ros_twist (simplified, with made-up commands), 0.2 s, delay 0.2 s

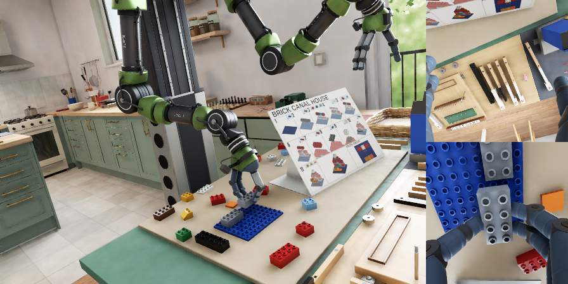R 362 -176 67, -4 0 -100, -100 6 4, 25, tips 0 -21 144, 12 21 146, -12 21 146. L 600 239 379, 0 0 -100, 47 88 0, 126, tips 0 75 145, 12 -74 147, -12 -74 147. Base. Camera 917 -806 467, -70 67 -25, 71 68 -17

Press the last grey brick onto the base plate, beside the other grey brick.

right_twist: {linear: {x: 0.000, y: 0.000, z: 0.000}, angular: {x: 0.00, y: 0.00, z: 0.00}}
right_gripper: {position: 0.010}
right_thumb: {thumb_x: 0.000, thumb_y: 0.000, thumb_z: 0.000}
right_index: {index_x: 0.000, index_y: 0.000, index_z: 0.000}
right_middle: {middle_x: 0.000, middle_y: 0.000, middle_z: 0.000}
left_twist: {linear: {x: 0.002, y: 0.000, z: -0.001}, angular: {x: 0.00, y: 0.00, z: 0.00}}
left_gripper: {position: 0.126}
left_thumb: {thumb_x: 0.000, thumb_y: 0.000, thumb_z: 0.000}
left_index: {index_x: 0.000, index_y: 0.000, index_z: 0.000}
left_middle: {middle_x: 0.000, middle_y: 0.000, middle_z: 0.000}
cmd_vel: {linear: {x: 0.000, y: 0.000}, angular: {z: 0.00}}
